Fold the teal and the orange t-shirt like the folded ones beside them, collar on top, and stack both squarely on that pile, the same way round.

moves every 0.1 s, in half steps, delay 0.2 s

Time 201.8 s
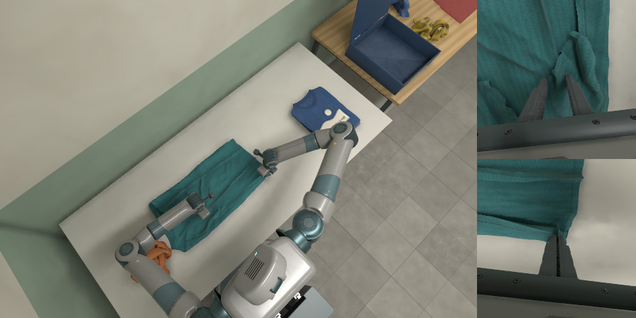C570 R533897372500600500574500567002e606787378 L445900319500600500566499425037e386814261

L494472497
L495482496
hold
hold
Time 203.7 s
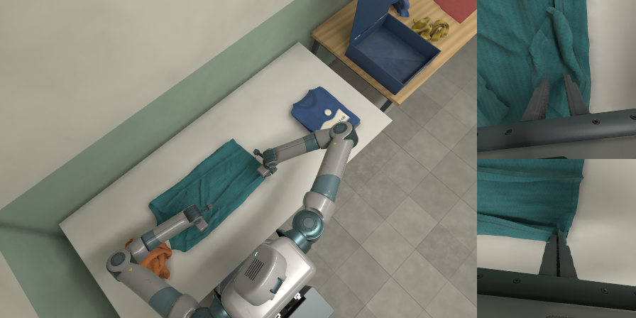C570 R533897371500600500574500567002e606787378 L443899305500600501567501426030e380813251

hold
L500502496
hold
hold
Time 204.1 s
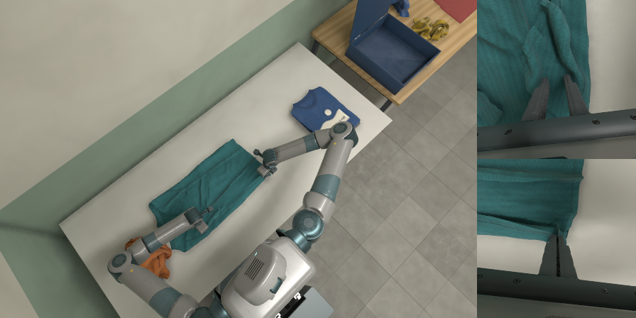C570 R533897371500600500574500567002e606787378 L443903303500600501567501426030e380816249

hold
L499500498
L499504498
L501506497
L501502497
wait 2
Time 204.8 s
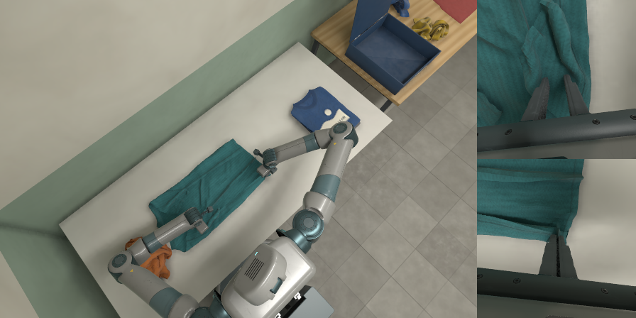C570 R533897371500600500574500567002e606787378 L443904303500600501567500426030e380816249

hold
hold
L499500498
hold
hold
hold
L501498497
hold
L501500497
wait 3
L501498497500500500495
hold
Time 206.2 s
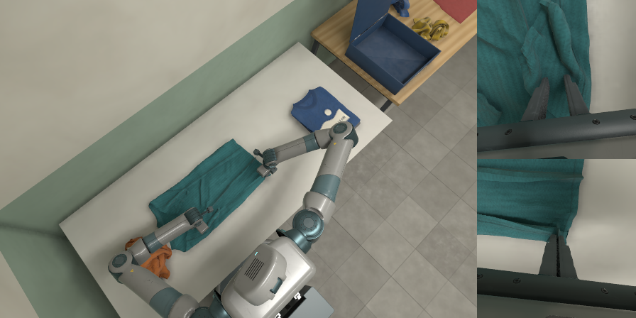C570 R533897371500600500574500567002e606787378 L443904303500600501567501426030e381816249

L502498495500500500496
L503500494
L505500493500500500496
L505500493
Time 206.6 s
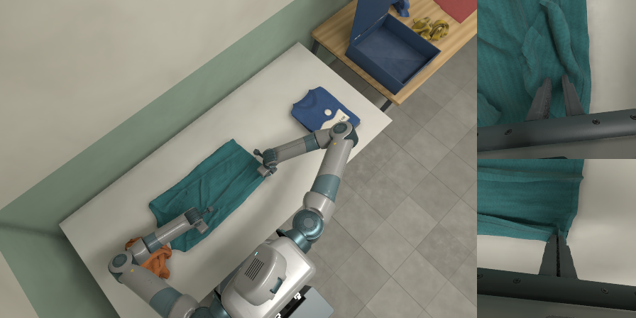C570 R533897371500600500574500567002e606787378 L443904303500600500567500426021e381816249

L503498494500500500496
L503498494
L505500493500500500494
L506500490500500500494
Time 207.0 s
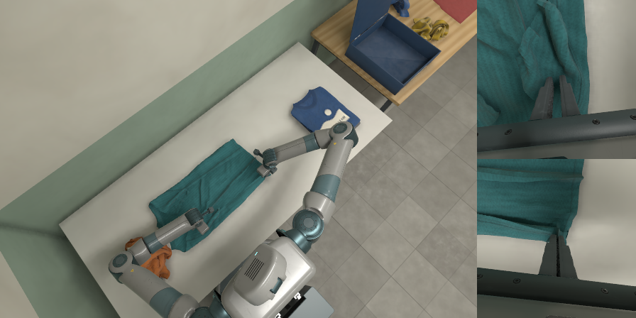C570 R533897371500600500574500567002e606787378 L444904302500600500567500426013e381817249

L508500489500500500495
hold
hold
hold
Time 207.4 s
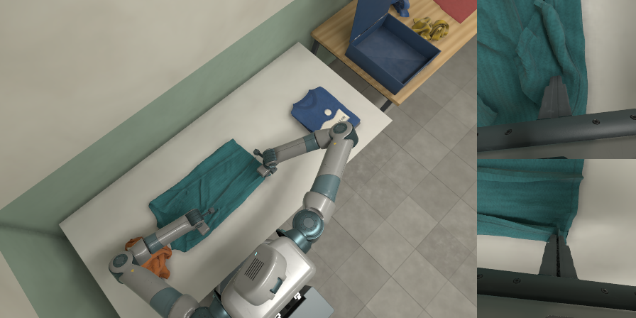C570 R533897371500600500574500567002e606787378 L445904302500600500567500426000e381817249

L501500497
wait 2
L491482500
L481462503
L472446507
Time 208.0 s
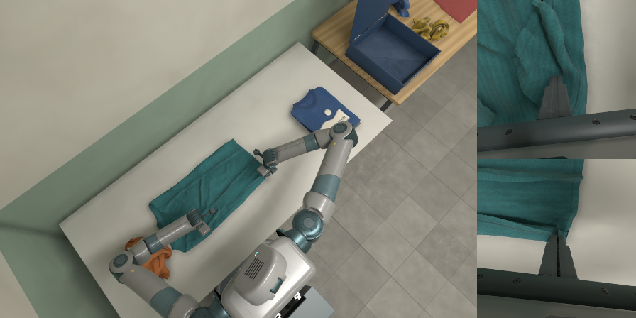C570 R533897371500600500574500567002e606787378 L445904301500600500567500426000e381818249

L472444507
L480460504
L489476501
hold
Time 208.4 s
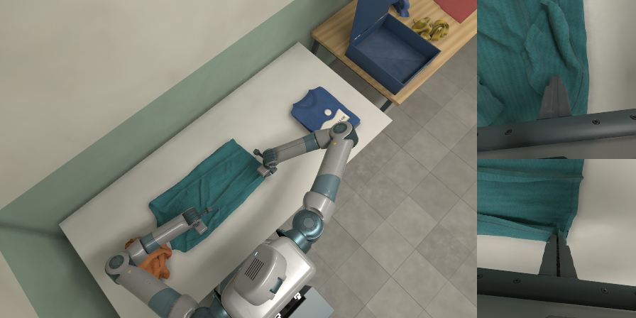C570 R533897371500600500574500567002e606787378 L442898302500600500567500426000e378813248

hold
hold
hold
L504498500500500500510
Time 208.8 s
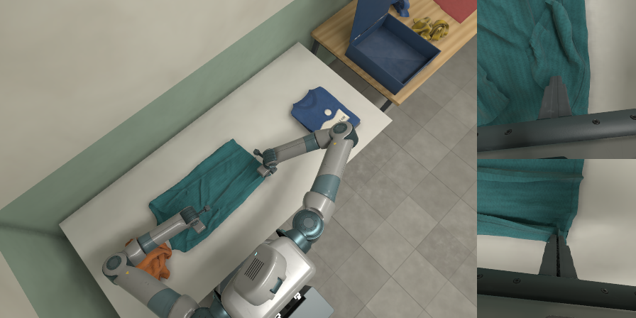C570 R533897371500600500574500567002e606787378 L440895303500600500567500426000e378811248

L511498503
L522498506
L532498512500500500513
L545498516
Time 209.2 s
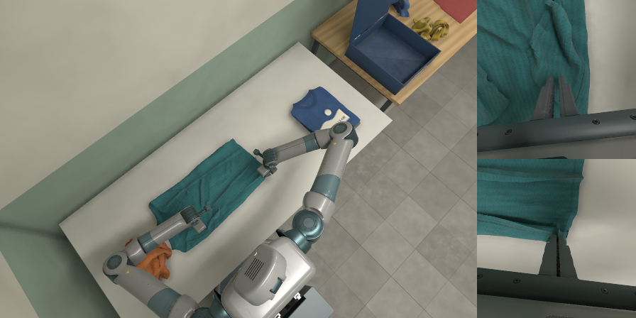C570 R533897371500600500574500567002e606787378 L441895303500600500567500426010e378811249

L555498520500500500513
L557498521
L557498521502500499508
L558498518
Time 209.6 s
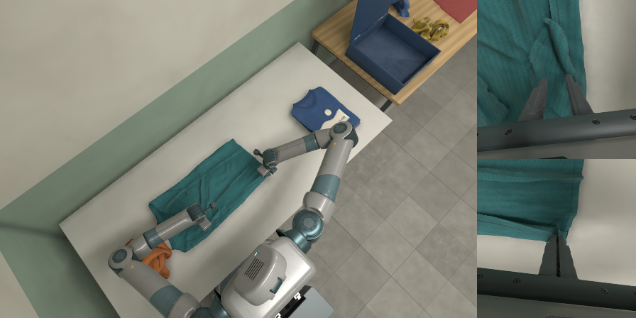C570 R533897372500600500574500567002e606787378 L448895306500600500567500426036e382813254

L557502516
L554516516
L551530513
L536538507
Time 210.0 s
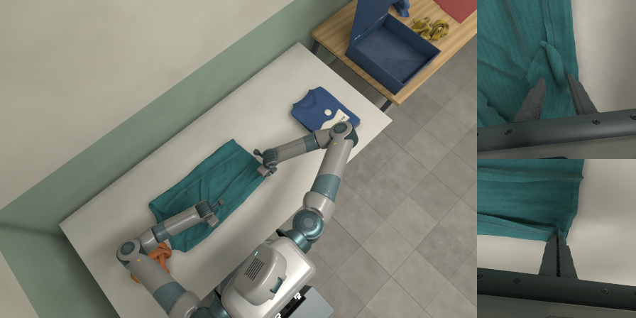C570 R533897371500600500574500567002e606787378 L457895309500600500567500426044e388815261

L520538503
L507530501e510512506
L501522497e505508502
L499512498
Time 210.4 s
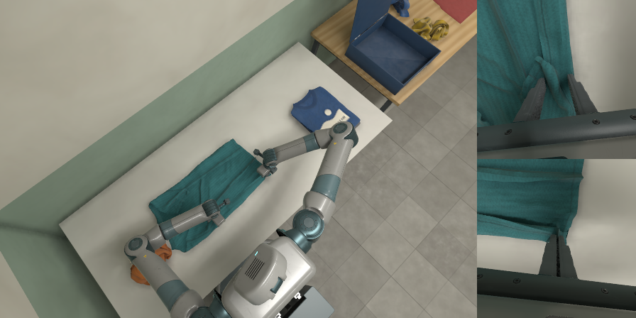C570 R533897372500600500574500567002e606787378 L463901311500600500567500426044e393820265

hold
hold
hold
L499498498500500500490
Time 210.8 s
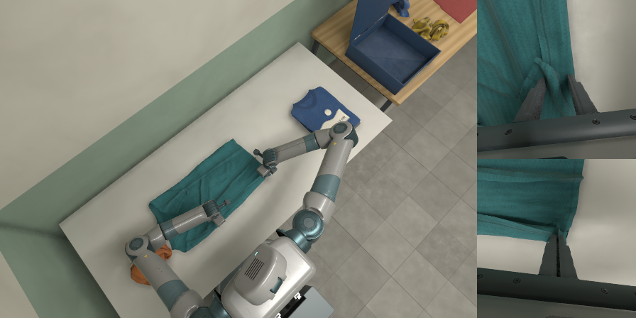C570 R533897371500600500574500567002e606787378 L463903312500600500567500426044e393821265

L499496498500500500490
L497496499500500500490
L498496501500500500490
L499496498500500500490
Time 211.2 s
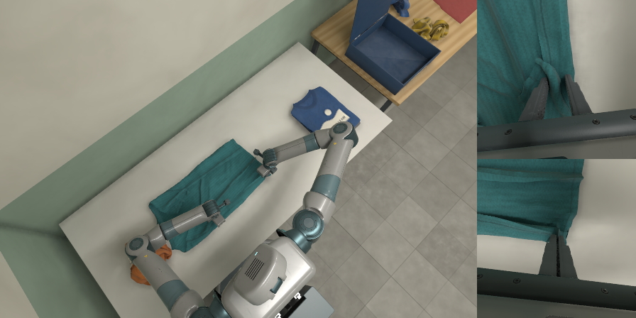C570 R533897371500600500574500567002e606787378 L463903312500600500567500426034e393821265

hold
hold
L499498498500500500493
L499498498500500500493
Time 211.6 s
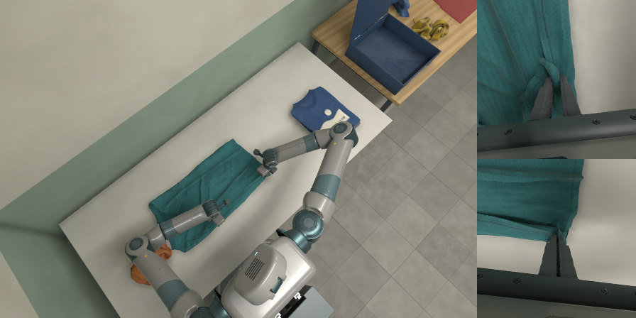C570 R533897371500600500574500567002e606787378 L463903312500600500567500426015e393820265

L499498498500500500495
hold
hold
hold
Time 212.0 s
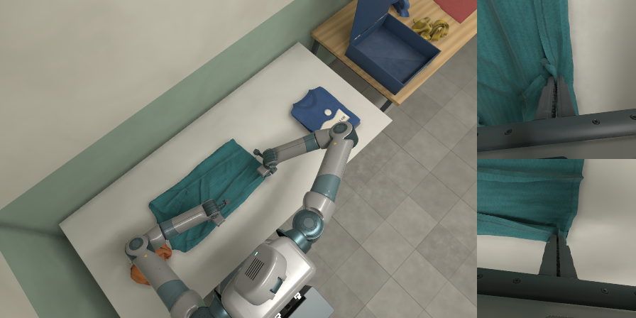C570 R533897371500600500574500567002e606787378 L463903312500600500567500426005e393820265

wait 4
R499498498 L497494499
R498496501497500499500 L496484502
R497496506495500496500 L490470508
R495496512492500493500 L485460510
R494496515490500490500 L479460516499502498500
R494496517486500487500 L472466520496502497500
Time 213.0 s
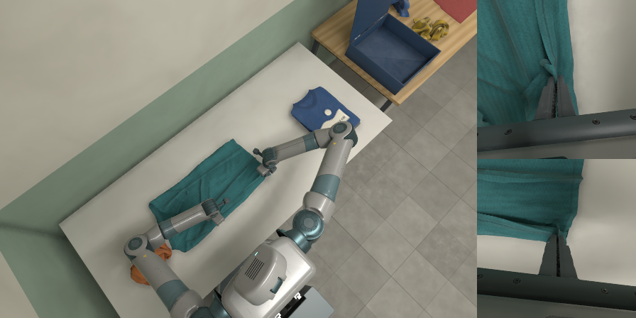C570 R533897372501600498574500567002e605787378 L462900313500600500567500426005e393819266

R492498518486500487500 L470478524492500493500
R490498519486500487500 L470490524487500489500
R490502519486500487500 L470498524485500485500
R490506519489500488500 L470502524485500485500
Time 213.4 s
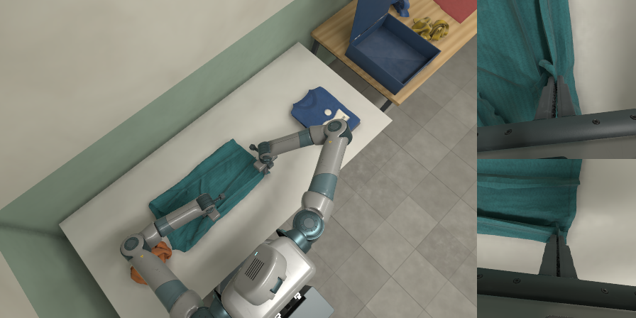C570 R532897375507599492574500567002e600787380 L458895316502600498567497425005e391815266

R492510518490502490500 L471506523486500487500
R493510516491500491500 L475508521489500488500
R494508510492500493500 L481508515491500491500
R497506506e471502509 L487508509494500494500
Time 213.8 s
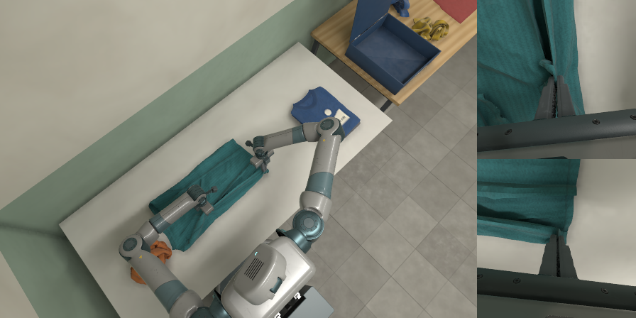C570 R530899379514598484575500567002e593787383 L453896320511599488566484426005e390814265

L491504505
hold
hold
hold
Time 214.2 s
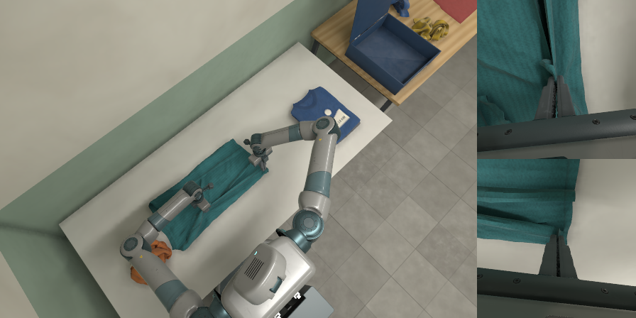C570 R529900380517597481574500567002e589788384 L451897322514598485565480427005e391815266

hold
hold
hold
R500498500 L500498496
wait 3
R501498497
hold
hold
R501502497499500498514 L499504498500500500512
R501506497499500498528 L497510499500500500526
R501506497 L496512502
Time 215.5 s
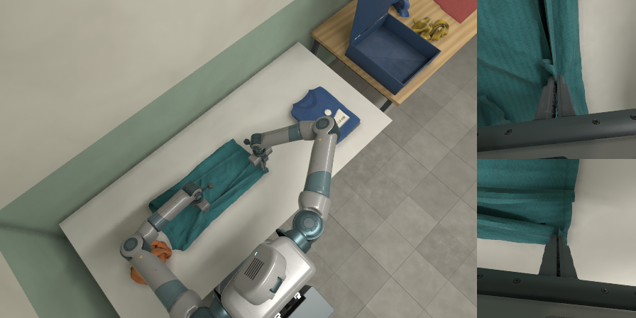C570 R529900380517597481574500567002e589788385 L451897322514598485565480427005e391815266

R499504498500500500504 L496508502500500500504
L498502501
R501496497 L499496498
L499496498
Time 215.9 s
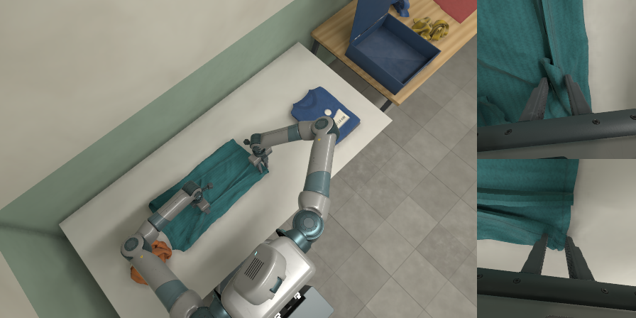C570 R529901381517597480574500567034e588788385 L450899323514598485565479427034e391816266

L499496498
hold
hold
R499496498 L499496498
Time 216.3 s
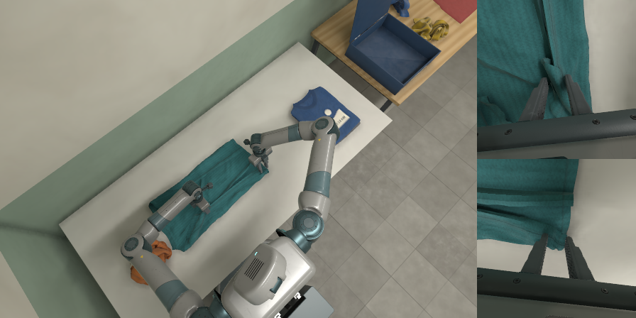C570 R530901381517597480574500567034e588788385 L450899323514598485565479427034e391816266

R499492498503500501500 L499494498
R499486498504498503500 L499488498501498502500
R499480498 L499482498502496504500
R497474499505496504500 L499474498505496504500
R496468497506494506500 L499470498505494504500
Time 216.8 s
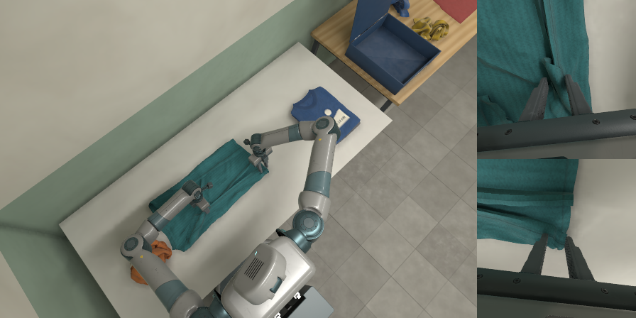C570 R529900381517597482574500567034e589788385 L450898323514598485566480427034e391815266

R495460498507494508500 L495464498506494506500
R494456501508492510503 L495460498506492506500e490472503
R490458503508490510500 L493462499507490508500
R488462502509488511500 L491468500507486508500
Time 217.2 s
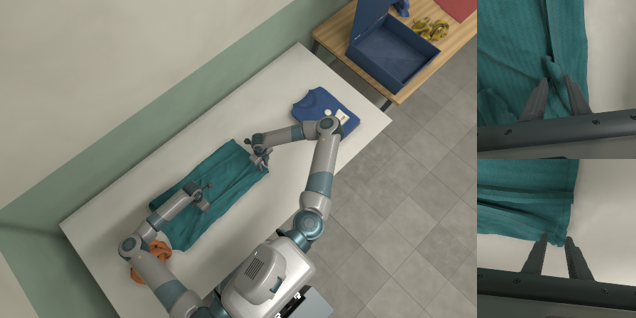C570 R529895381514598485572501569034e592786384 L449893323511599488569484429034e390813266

R483472502508482510500 L487476501505474509500
R476478502506476506500 L484482500504464507500
R470484503503470505500 L478486498501456506500
R463486502503468505500 L474488498500454504500
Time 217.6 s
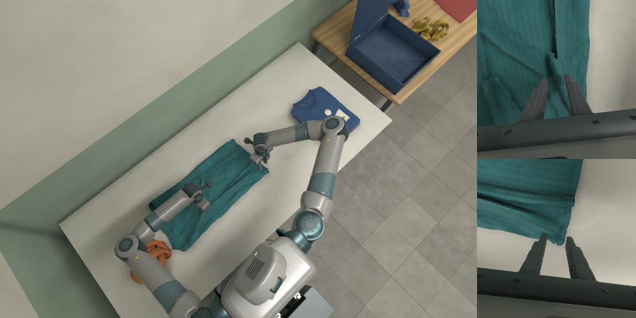C570 R527890382509599490566502575037e596784382 L448888324507599492576489436034e388809265

R456486504503468505500 L470490499500452504500
R451488502503468505500e454490516 L466492496502452504500
R445488500503468505500e448490517 L461492496502452504500
R439488502503468505500e445496517 L459492495502452504500
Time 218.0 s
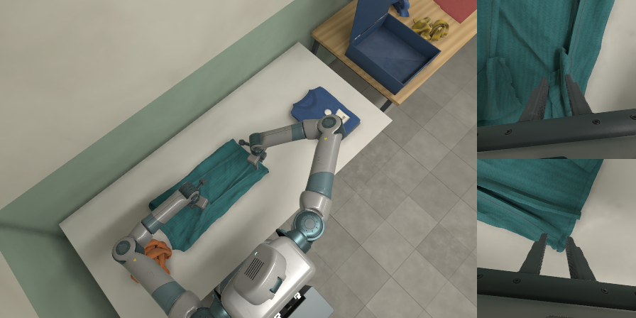C570 R521888383508599493552502585037e593783384 L443887324506600495590492458034e386809263

R435488502503468505500e442500516 L456492495500452504500
R432490501503470505500 L453494494500452504500
R431492499502468504500 L453494494500452504500
R431492499503468505500 L453494494502452504500
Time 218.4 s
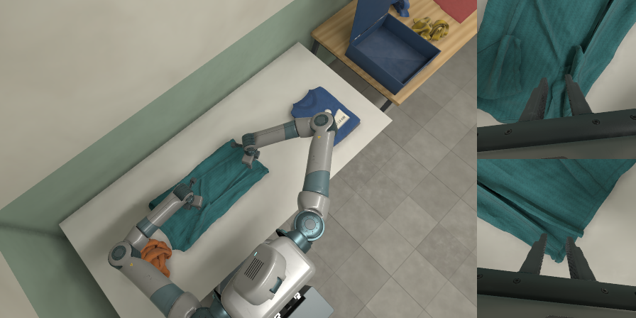C570 R512886383506600495538502593037e585782386 L438886324505600497598494480034e383809258

R431492499503468505500 L452494492502452504500e484496475
R431494499503468505500 L452496492502452504500e485494476
R431494499503468505500 L453496494500452504500
R434496500503468505500 L456496495500452504500
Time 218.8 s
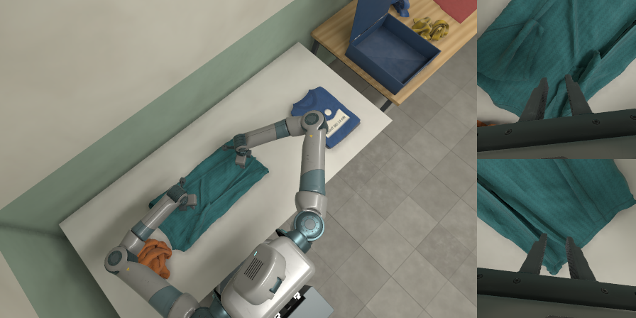C570 R500885384504600498518502598037e575782388 L429885323504600499599496511034e380809254

R438496500503468505500 L458496494500452504500
R442496498503468505500 L460496494502454504500
R447496499502470504500 L465498494502454504500
R451498498500470504500 L467498493502454504500
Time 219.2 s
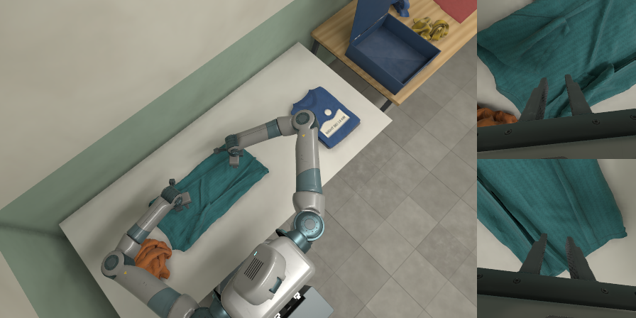C570 R490885384502600499502501600037e566782389 L423885322502600499594498534034e378808250

R453500498499472503500 L469500494499456503500
R456500499501472502500 L472502495500456500500
R458502498501472502500e454500500 L473504497500458500500
R460504497501472502500 L472508495500458500500
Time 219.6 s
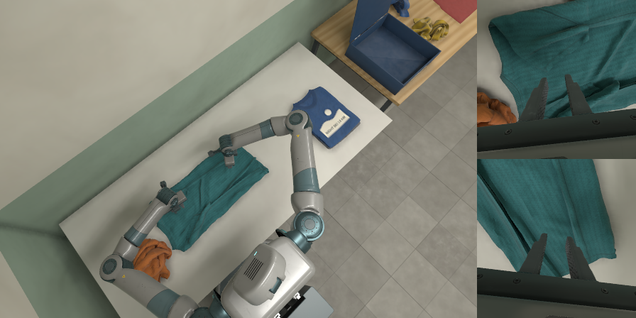C570 R481885384500600499483501599037e560783390 L416885322500600500580500560034e376809247

R460508497501474502500 L472508495500458500500
R462510498500474500500 L475510496500458500500
R462512498500474500500 L475512496500458500500
R463512500500474500500 L477514496500458500500e500510491
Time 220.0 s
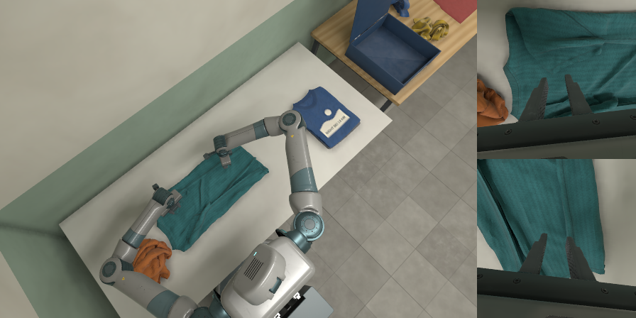C570 R474886384499600500468500595037e553783390 L412886321500600500564500577034e376811245

R465514499501474502500 L477516495501458502500e500510491
R467516498501474502500 L479516495501458502500e501510493
R469518497500474500500 L479518495500460500500
R470518496500474500500 L480516497500460500500
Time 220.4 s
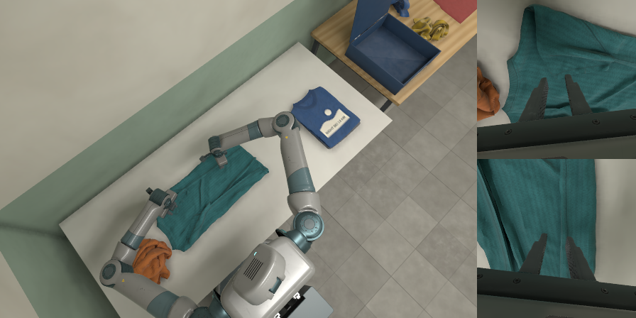C570 R468889384500600499455500589037e546785389 L408889321500600500544500590034e376813243

R473516497502476499500 L482516496500464500500
R477514496503480501500 L485516497500468500500
R480512497501482502500 L488514495500472500500
R485512497500484500500 L491512496501476502500
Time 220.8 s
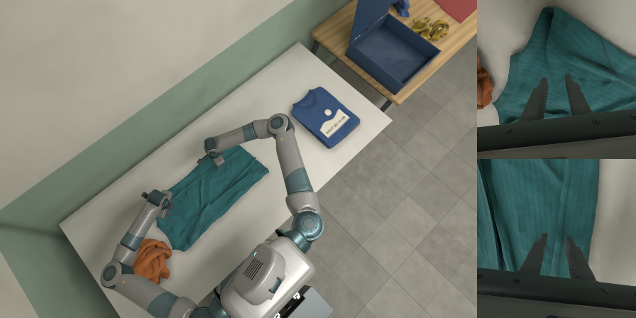C570 R463892384500600499442500582037e541787388 L405892321500600500523500597034e376815241

R487510498500488500500 L494508497501480502500
R492508498500490500500 L495506498500484500500
R495504498 L495504498500488500500
R496502497500496500500
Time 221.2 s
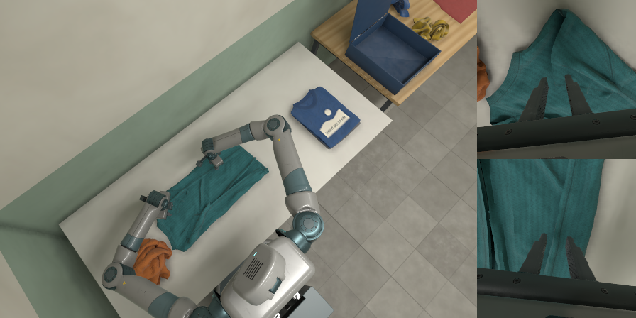C570 R460894384500600500436500577037e537789387 L403894320500600500510500600034e376817240

hold
L501500497
hold
hold
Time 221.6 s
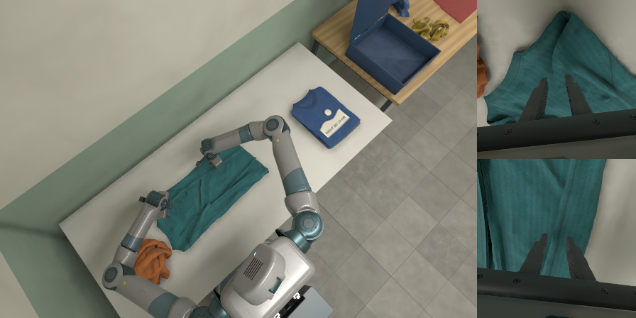C570 R460895383500600499434500575037e537789387 L402895320500600500506500600034e377817240

hold
R500512500501498502500 L502514499
R500528500 L502528499500498500500
R500542500e483524494 L503542501
R500544500502498499500 L503542501
R500532500 L503532501
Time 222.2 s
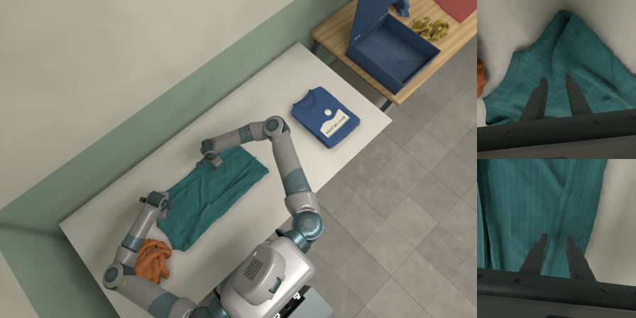C570 R460896384499600500433500574037e536791387 L403897320500600500506500600034e377819240

hold
hold
hold
R501498497 L501498497
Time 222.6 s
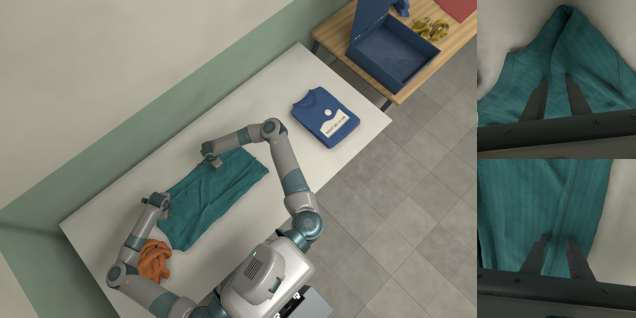C570 R459902384500600500433500574037e534793386 L403903321500600500505500600034e379822240

hold
R501502497 L499502498
R501506497 L501506497
R501510497 L501506497
R501508497 L502502499
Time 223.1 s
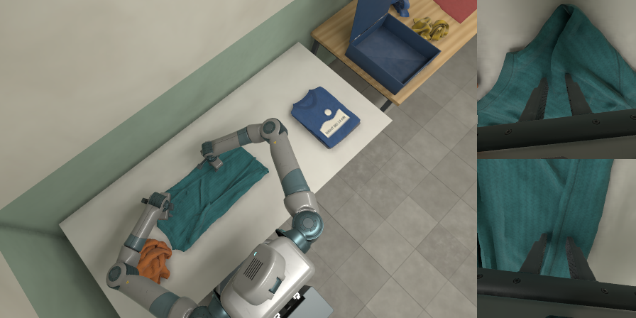C570 R459903384500600500433500574037e534793386 L403903321500600500505500600034e379822240

R502506499
R502504499
R502504499
R501504497 L501500497
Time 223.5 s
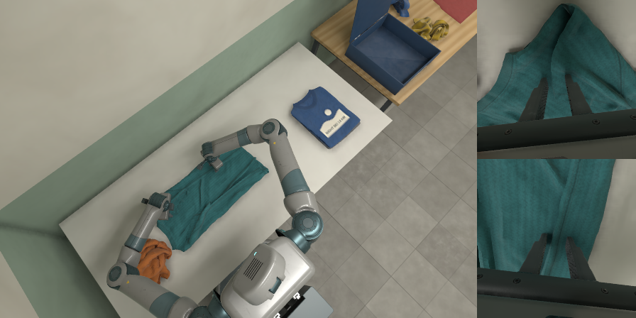C570 R459904384500600500433500574037e534794386 L403904321500600500505500600034e379822240

R501502497500500500497 L501502497
hold
L502502499
hold
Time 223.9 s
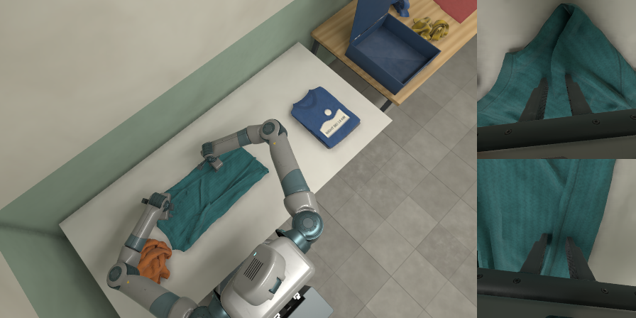C570 R459905384500600500433499574036e534795386 L403904321500600500505500600034e379822240

hold
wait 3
R504502498500500500503
L499500498
R504500498
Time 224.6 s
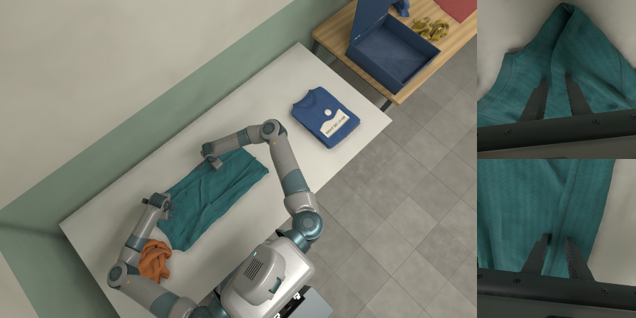C570 R459905384500600501433499574034e534795386 L403904321500600500505500600034e379823240

R502500499499502498497
L502500499
R501502497 L502502499
R501502497500500500495 L502500499502500499492
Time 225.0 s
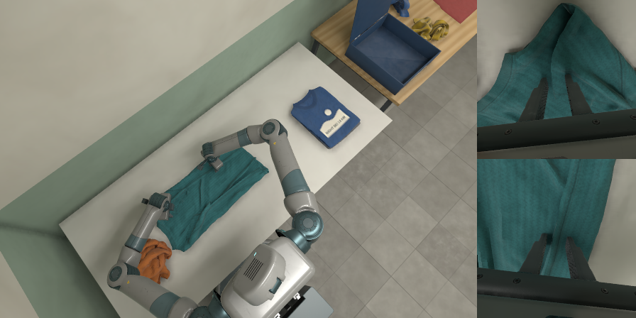C570 R459905384499600501433499574034e534795386 L403904321500600500505500600034e379823240

R500502500 L501500502
R498500501500500500494 L502500504500500500497
R497500504 L501500506
R497502504500500500494 L501500506500500500493
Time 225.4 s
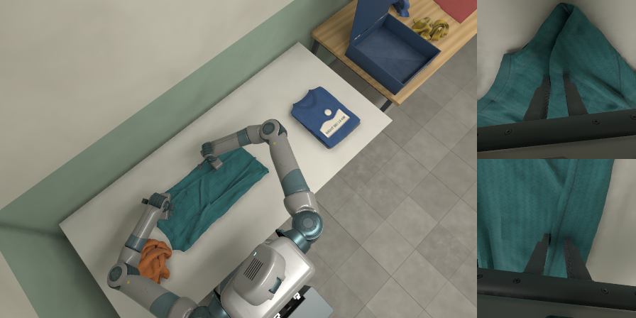C570 R459905384500600501433499574029e534795386 L403905321500600500505500600026e379823240

R496502505 L501500506
R496502505500500500495 L500502504500500500497
R496500505 L501502506
R496500505499500498494 L501500506500500500493
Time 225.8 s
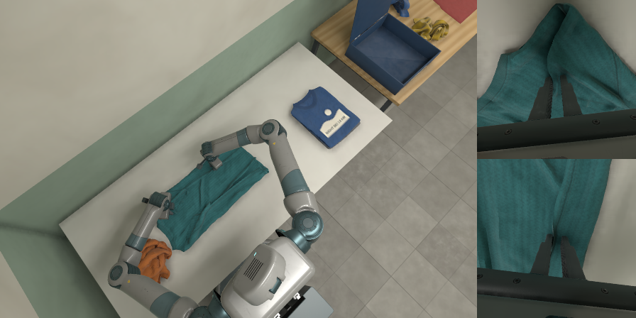C570 R458905385499600501433499574018e533795385 L403905322500600500505500600016e380823241

R495502507500500500494 L501500511500500500493
R495502507500500500495
L501500506500500500495
R498500501
